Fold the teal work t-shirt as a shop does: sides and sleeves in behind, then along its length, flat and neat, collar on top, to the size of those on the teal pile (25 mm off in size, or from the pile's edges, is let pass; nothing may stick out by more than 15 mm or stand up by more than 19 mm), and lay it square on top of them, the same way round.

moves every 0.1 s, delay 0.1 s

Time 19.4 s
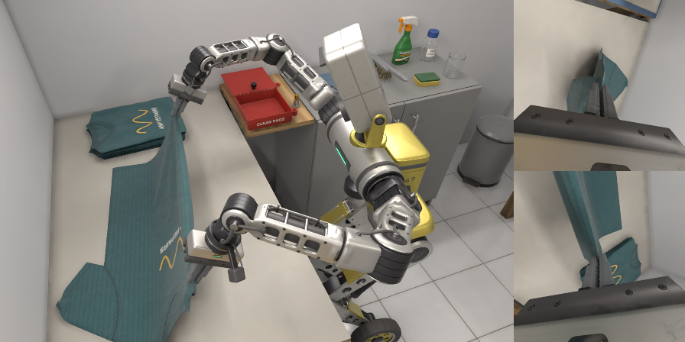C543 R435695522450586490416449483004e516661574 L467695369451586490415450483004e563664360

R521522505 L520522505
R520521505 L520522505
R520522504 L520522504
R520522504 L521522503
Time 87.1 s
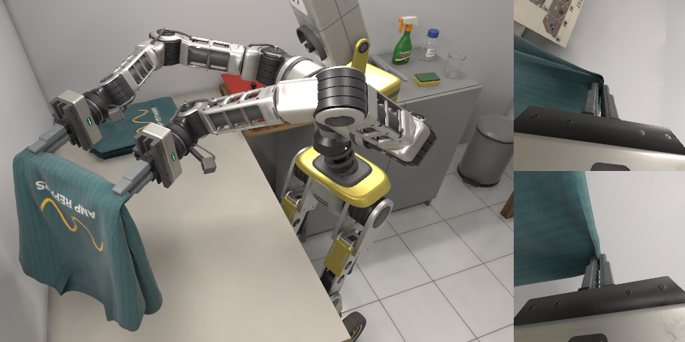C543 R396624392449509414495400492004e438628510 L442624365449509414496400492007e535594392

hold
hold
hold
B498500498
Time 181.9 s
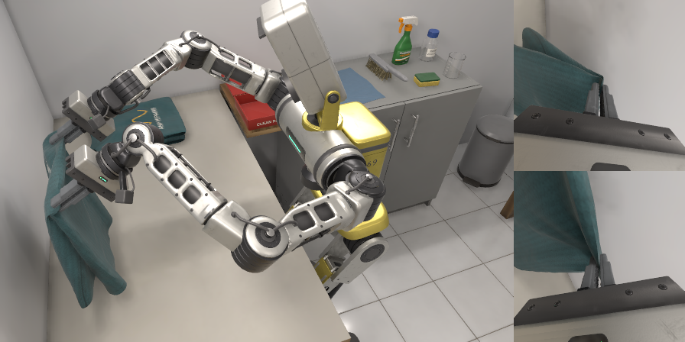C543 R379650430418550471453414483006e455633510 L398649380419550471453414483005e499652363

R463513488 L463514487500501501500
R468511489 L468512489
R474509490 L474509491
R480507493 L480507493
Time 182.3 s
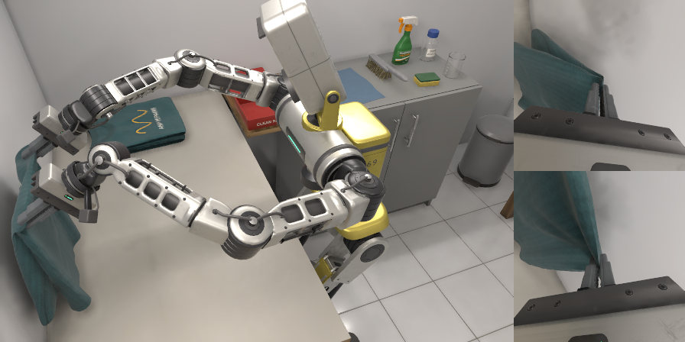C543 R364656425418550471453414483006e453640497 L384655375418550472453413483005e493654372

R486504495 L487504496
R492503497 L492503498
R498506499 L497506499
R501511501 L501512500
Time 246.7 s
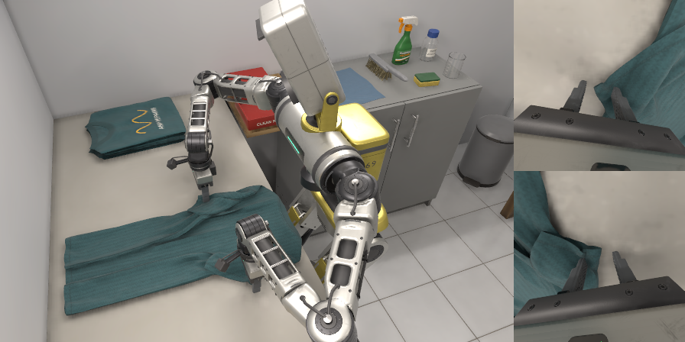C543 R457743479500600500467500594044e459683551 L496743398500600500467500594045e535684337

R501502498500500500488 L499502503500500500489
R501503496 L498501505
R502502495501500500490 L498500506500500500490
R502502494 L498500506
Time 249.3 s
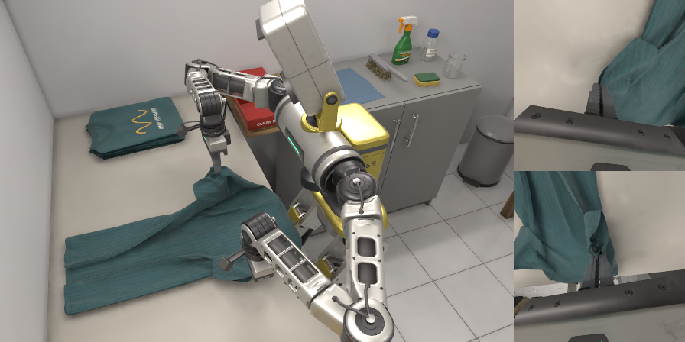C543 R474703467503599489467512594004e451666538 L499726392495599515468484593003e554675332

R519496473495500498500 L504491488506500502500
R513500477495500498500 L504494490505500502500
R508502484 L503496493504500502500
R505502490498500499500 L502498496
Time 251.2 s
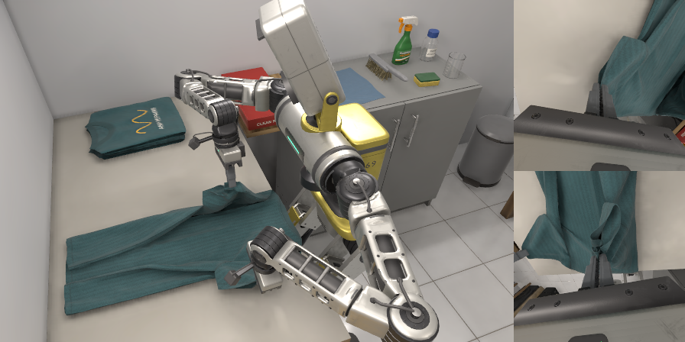C543 R483705449507598479468522592004e447669521 L501722386491597524468474591003e565672332

R508527476
R508530478498500500500
R508532480498500500500
R507533482498500499500
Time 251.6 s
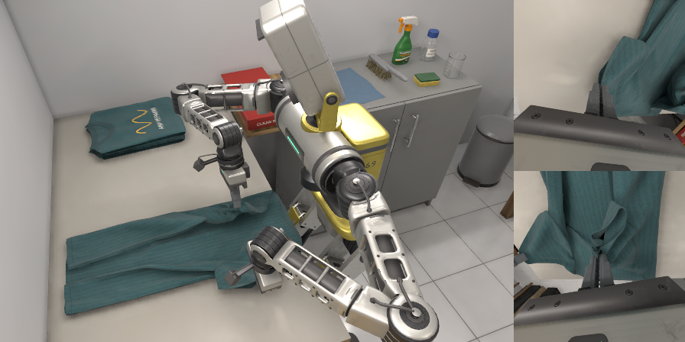C543 R487717439508597477468524592004e446677512 L501722386491597524468474591003e565672332

R505534485
R504532489499500500500
R503527493
R502519496
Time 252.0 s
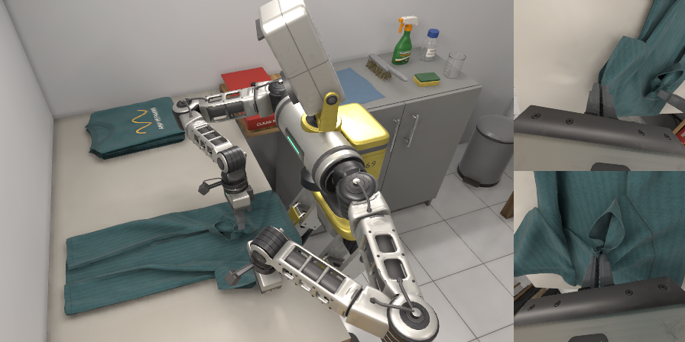C543 R489732433509597476468526591004e448685508 L501722386491597524468474591003e565672332

R500511498
R500505499
hold
hold
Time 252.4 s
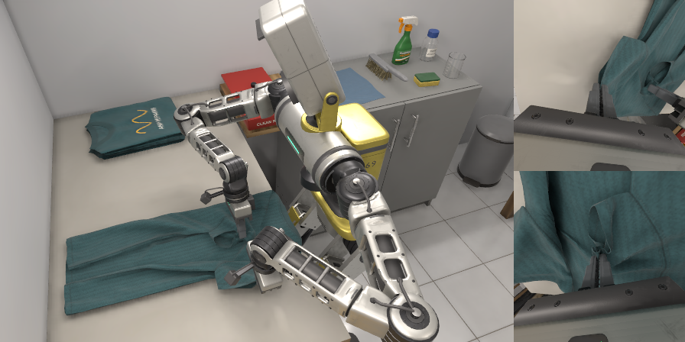C543 R489736432509597476468526591004e448687508 L501722386491597524468474591003e565672332

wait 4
R503499496500500500516
R507498492500500500538
R509497490
R508496490500500500521
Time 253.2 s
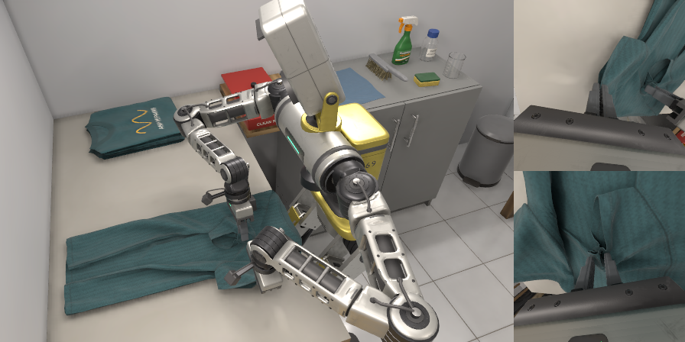C543 R491736430509597476468526591042e449687504 L501722386491597524468474591003e565672332

R506491490e500492486
R504486491
R502486494
R500487499
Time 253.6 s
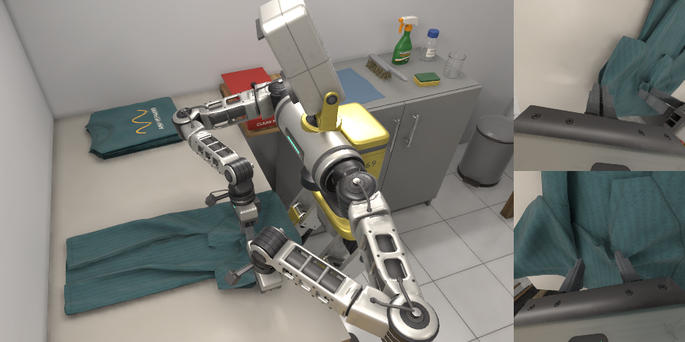C543 R493731426508597476468526591055e449684499 L501722386491597524468474591003e565671332

R497482502
R494475505501500500500
R487469512502500501500
R480467519503500501500
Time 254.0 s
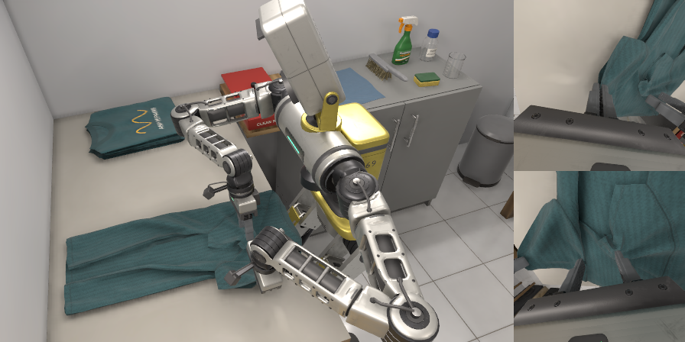C543 R491722427508597477468525591055e447678501 L501722386491597524468474591003e565672332

R474470525503500501500
R471475529503500501497
R469480532503500501500
R468484534503500501500
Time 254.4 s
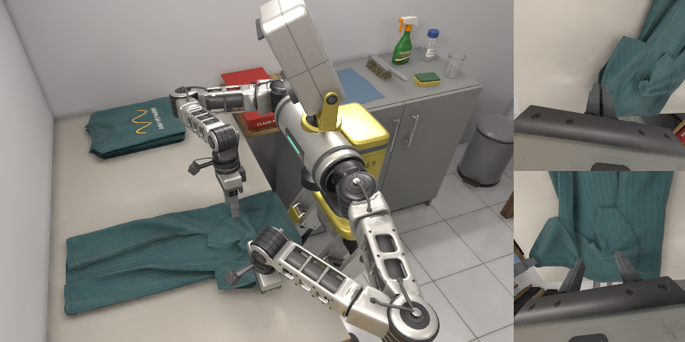C543 R480709439507598481468520592052e446671516 L501722386491597524468474591003e565671332

R468487535
R468490535502500501496
R468492536
R467493537
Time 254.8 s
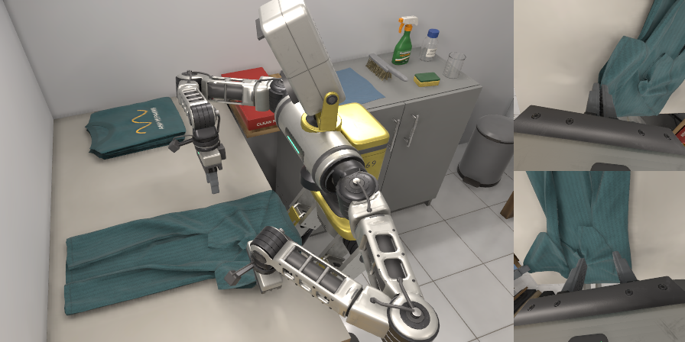C543 R466704455505598483467517593048e450670534 L501722386491597524468474591003e565671332

R468496537
R470497535501500500496
R475498530
R480499524500500500500
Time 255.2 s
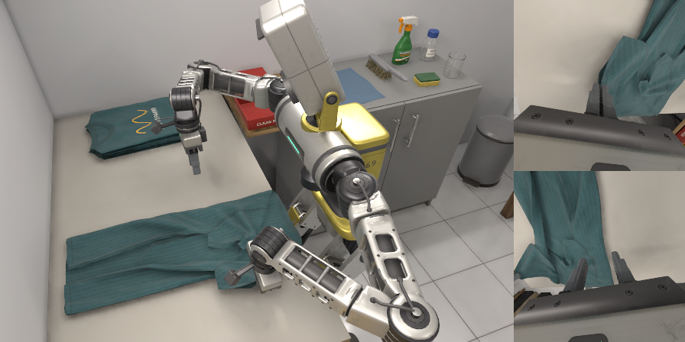C543 R452702471506599484468517593044e457670549 L501722386491597524468474591003e565671332

R487500516
R492500510
hold
R499500501
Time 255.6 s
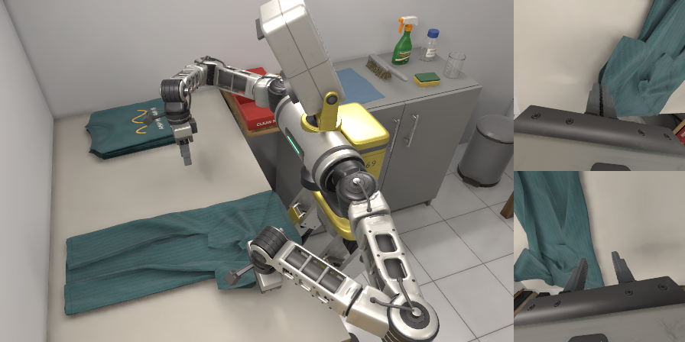C543 R447701477506599484468517593044e459670553 L501722386491597524468474591003e565672332

hold
hold
R501502496500501500500
R503503492500502500500
R507505487501504500500
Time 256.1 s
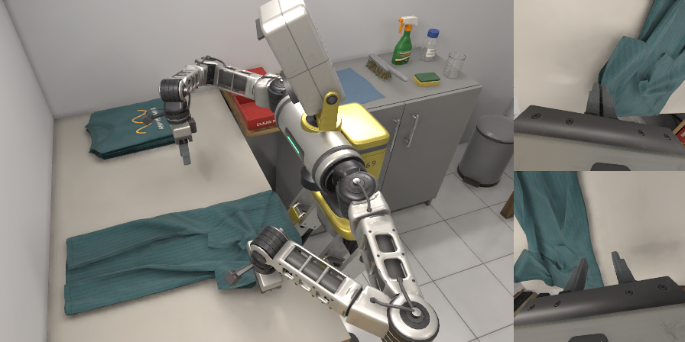C543 R447702476505599484468517593044e458671552 L501722386491597524468474591003e565672332

R510508482502506500497
R513511475503508499500
R516514470504510499500
R518516469504511500500e486500467
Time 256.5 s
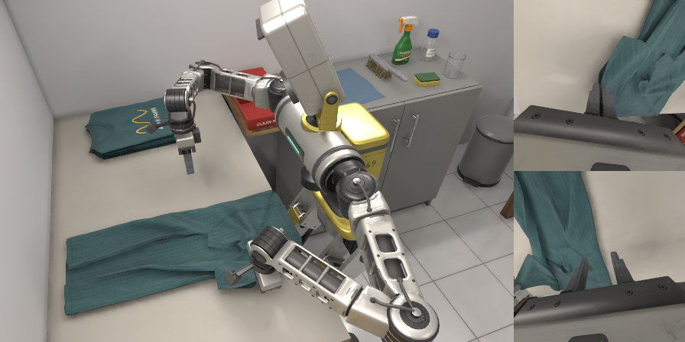C543 R452706467505599487478514597041e453672541 L501722386491597524468474591003e565672332

R519518469503512500500 Le500499500
R520520470503513500500
R521521472504514500496
R521521473503514500500
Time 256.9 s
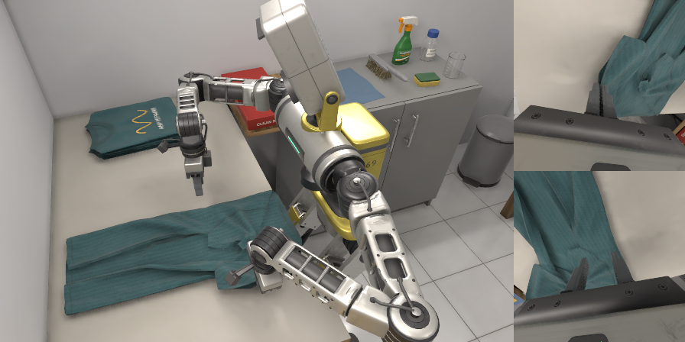C543 R460714453503600492497508600040e448674525 L501722386491597524468474591003e565671332

R521524475503513500500e496506466
R521526477503513501500e498508467
R521527479503513501500
R520529483502511500500
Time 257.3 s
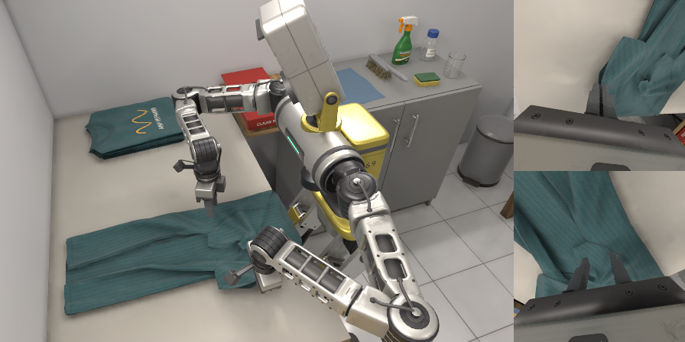C543 R470725443501600497517503598037e447679510 L501722386491597524468474591003e565671332

R518529486502509501500
R515526490501507501500
R511522494500504500500
R507516497
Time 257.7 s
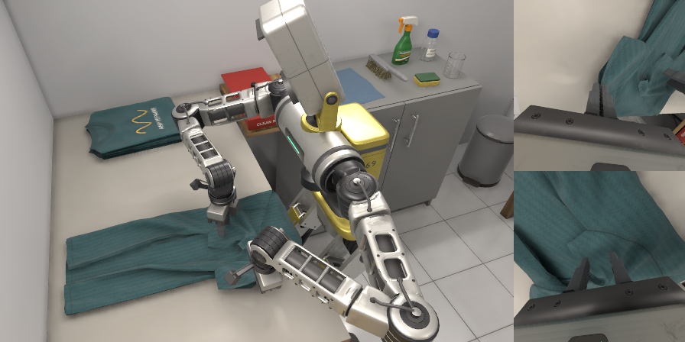C543 R477738437500600500530500595037e448686503 L501722386491597524468474591003e565671332

R505510498500500500500
R510505497
R515502495500500500497
R516501495
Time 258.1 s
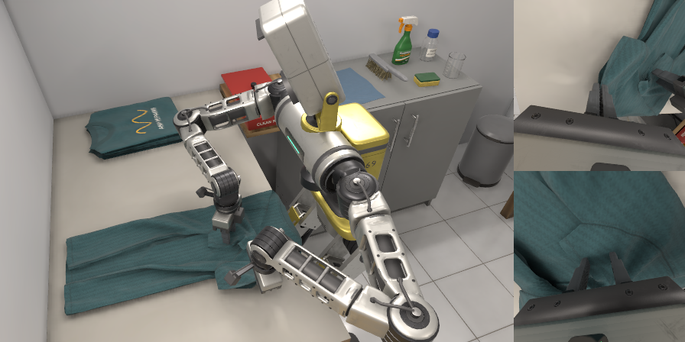C543 R481742436500600500530500595037e449688499 L501722386491597524468474591003e565671332

R516500495
R515500495
R515500495
R513500496
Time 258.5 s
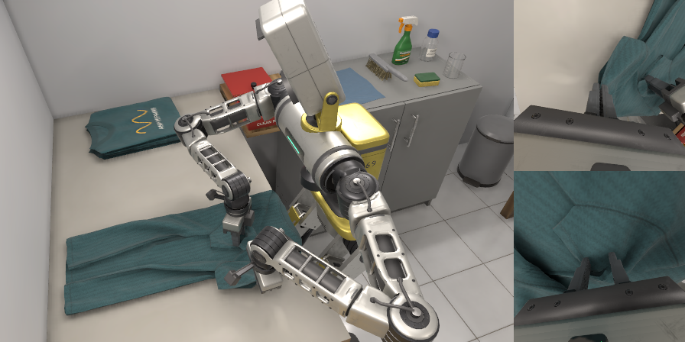C543 R488742433500600500530500595034e451689494 L501722386491597524468474591003e565671332

R511500497
hold
R502500500
hold
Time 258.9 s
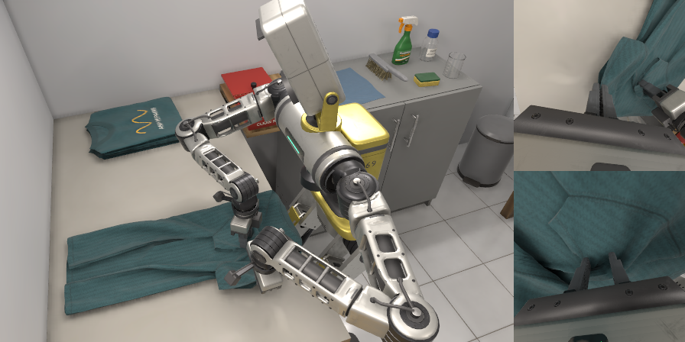C543 R492742432500600500530500595034e451689492 L501722386491597524468474591003e565671332

hold
hold
R497500500
R494500501
R491500501
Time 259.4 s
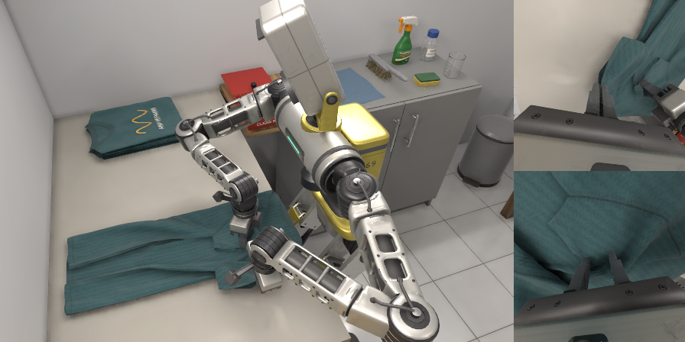C543 R491742432500600500530500595034e451689493 L501722386491597524468474591003e565671332

R489500501
R488500502
R488500502
R490500502
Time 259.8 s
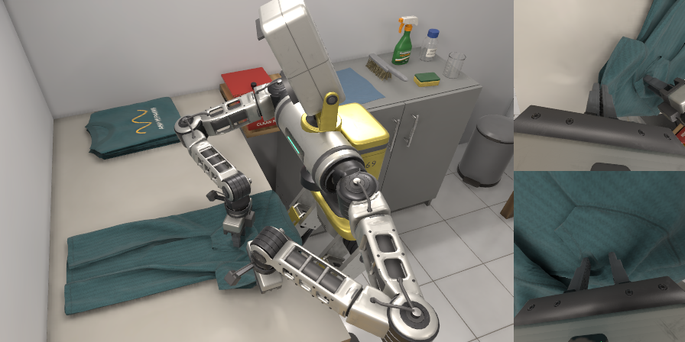C543 R485742433500600500530500595034e450689496 L501722386491597524468474591003e565671332

R492500501
R495500500
R498500500
hold
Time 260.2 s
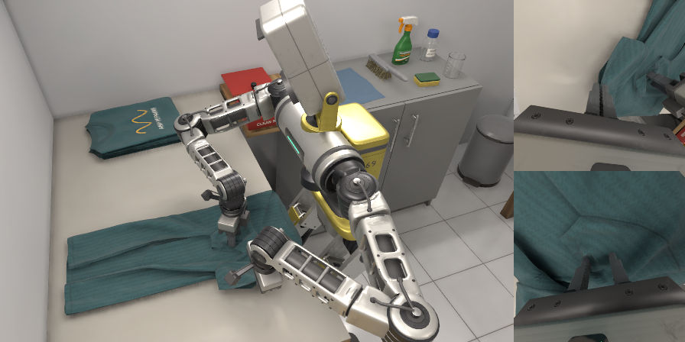C543 R483742433500600500530500595034e450688497 L501722386491597524468474591003e565671332

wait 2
R500497500
R500494500
R500489500500496500500
R501484500500491500500
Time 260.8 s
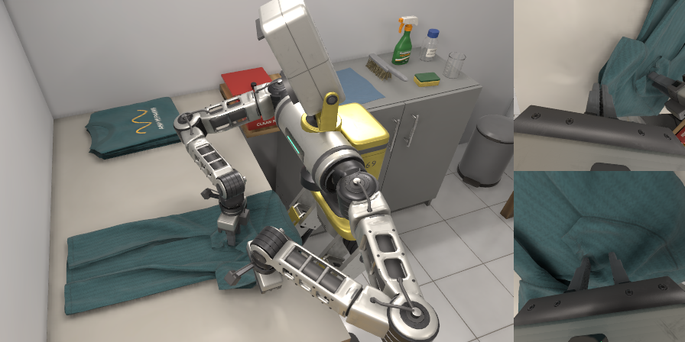C543 R483739433500600500528500596034e449687497 L501722386491597524468474591003e565671332

R502482499500488500500
R502482499500485500503
R503483499500484500500
R503485499500484500500
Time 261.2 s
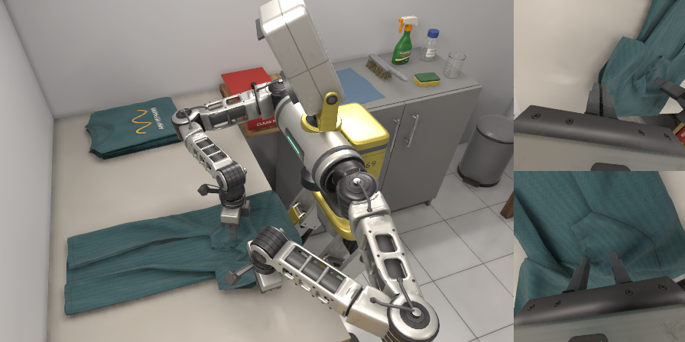C543 R484731433500600500507500600037e449682496 L501722386491597524468474591003e565671332

R503487499499483500500
R504488499499483499500
R504490498499484499500
R504492498498484500503
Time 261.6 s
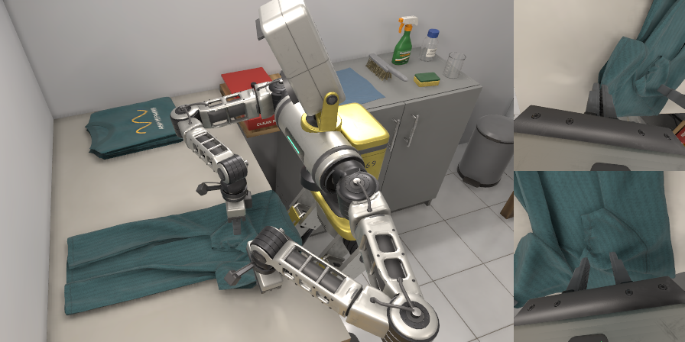C543 R486726433501600498481502598037e448679495 L501722386491597524468474591003e565671332

R504493498497484500500
R504494498497484500504
R504496497497484500500
R504498497497484500500
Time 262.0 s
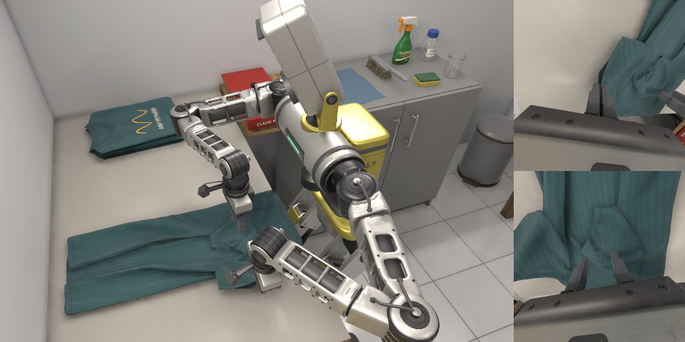C543 R488723431502600494457506590041e448678495 L501722386491597524468474591003e565671332

R503499498498487500500
R501500499498490500500
hold
R500500500
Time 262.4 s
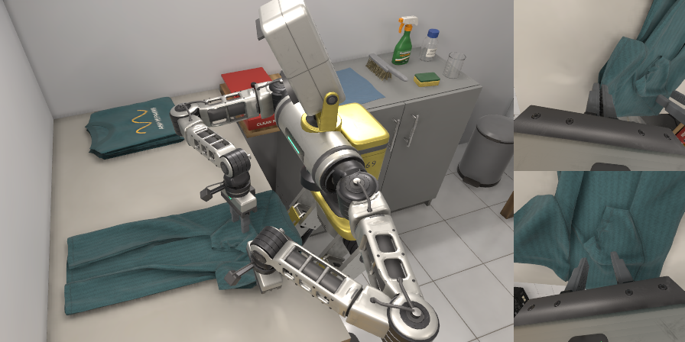C543 R488723431503600492444508582041e448678496 L501722386491597524468474591003e565671332

R500500500500500500500
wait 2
R501502497501502500500
R502505493502504500500
R504510488503507501500
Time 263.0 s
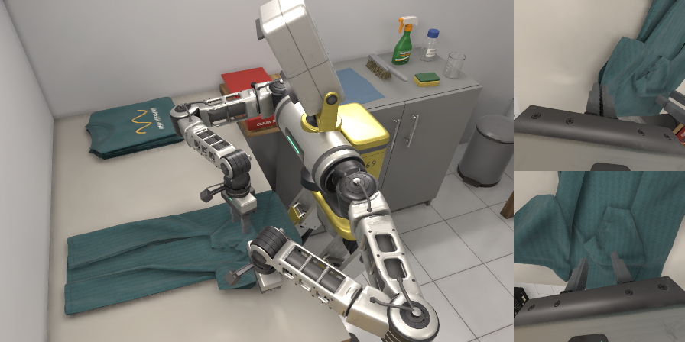C543 R489724429502600493446507584041e449678493 L501722386491597524468474591003e565671332

R505515484504510501500
R505522483504512501500
R504528485504512501500
R503528490503510501500
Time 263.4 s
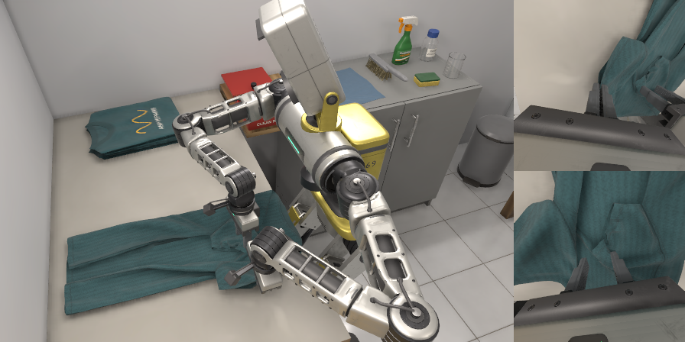C543 R491733422500600499461501592041e452682484 L501722386491597524468474591003e565671332

R502525495501506500500
R500518499500503500500
R500511501499501500491
R499505501
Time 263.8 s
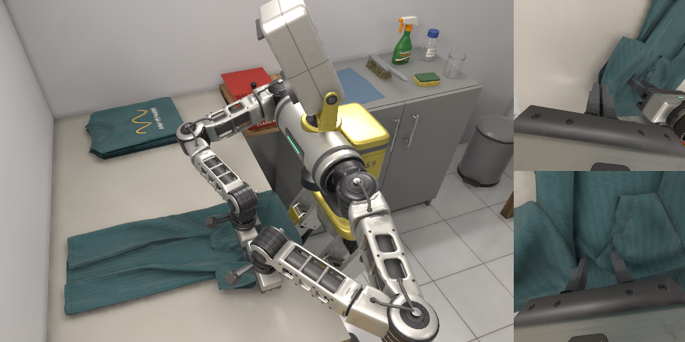C543 R491742421500600500467500594032e454686483 L501722386491597524468474591003e565671332

R499501502500500500490
R499500504
R498500505500500500490
R498500506
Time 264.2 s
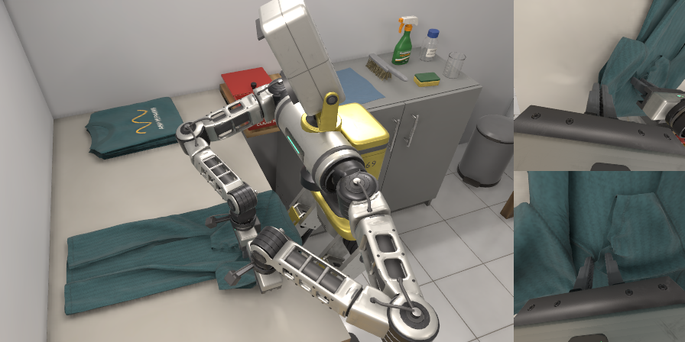C543 R490742423500600500467500594012e453686485 L501722386491597524468474591003e565671332

R498500506500500500494
R498500505500500500494
R498500505
R499500504
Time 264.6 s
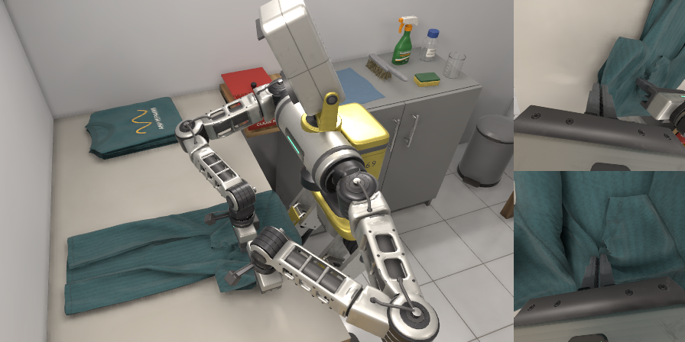C543 R490742425500600500467500594005e452686487 L501722386491597524468474591003e565671332

hold
hold
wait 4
R500501500500500500507
R500501498500500500517
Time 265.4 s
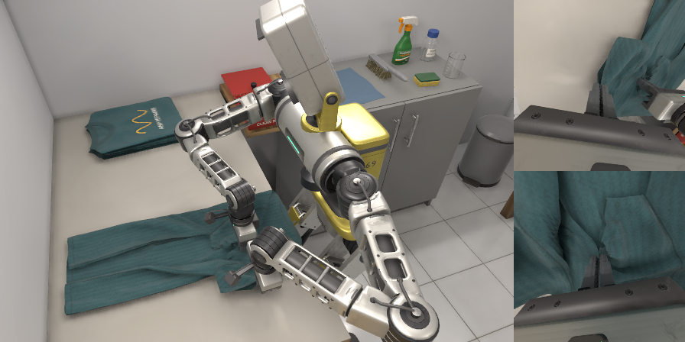C543 R490742426500600500467500594012e452686487 L501722386491597524468474591003e565671332

R501501496
R502500495500500500510
R502500495
R502500495500500500510
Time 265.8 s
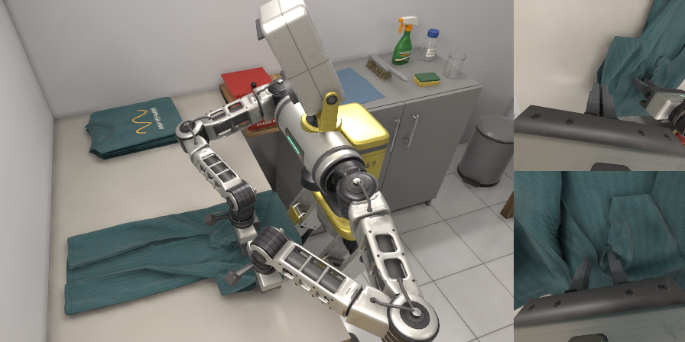C543 R490742424500600500467500594032e453686485 L501722386491597524468474591003e565671332

R502500495
R502500495500500500505
R502500495
R502500496
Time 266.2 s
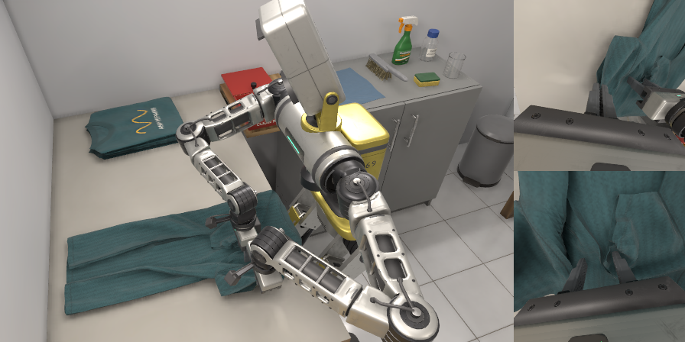C543 R491742422500600500467500594047e454687483 L501722386491597524468474591003e565671332

R501500497
hold
R500500499
hold
hold
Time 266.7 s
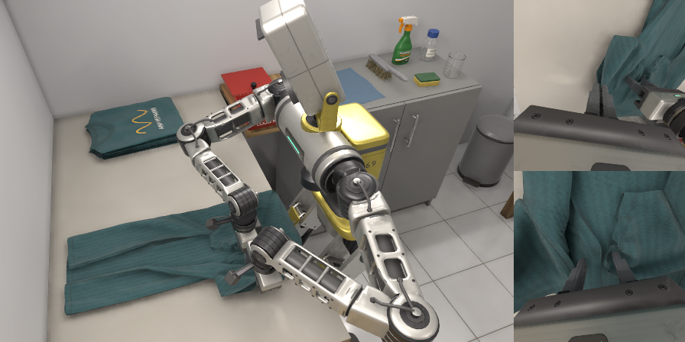C543 R491742421500600500467500594047e454687482 L501722386491597524468474591003e565671332

hold
R500501500504500501500
R500502500507500503509
R500501499505500502500
R501500498501500500516
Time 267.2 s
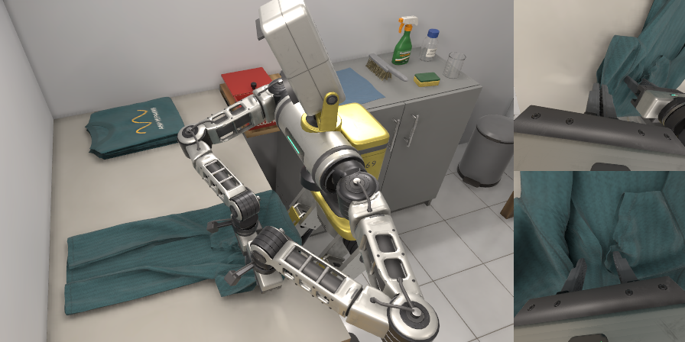C543 R491743420498600507467493594056e455686479 L501722386491597524468474591003e565671332

R501500497
R501500496499500500500
R501500496
R501500497
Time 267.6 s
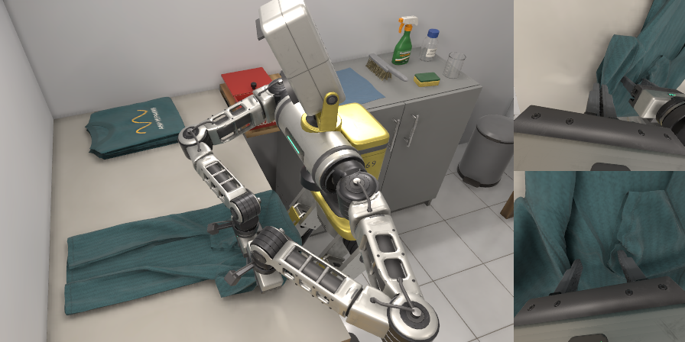C543 R492743419498600506467494594065e456686478 L501722386491597524468474591003e565671332

hold
hold
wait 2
R500498500493500497500
R500496500486500495490
